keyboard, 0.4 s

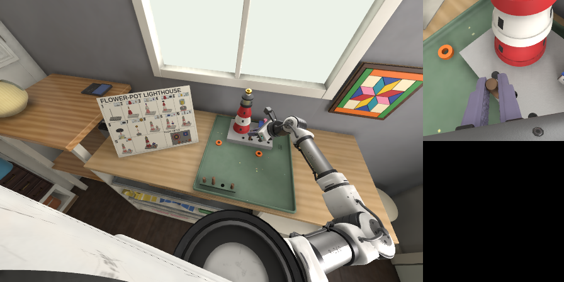R 199 591 530, -51 71 48, 68 -1 73, 13. Base. Camera 697, 0 78 63, 100 0 0

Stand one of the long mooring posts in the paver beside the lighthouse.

> a22 f6 w21 x13
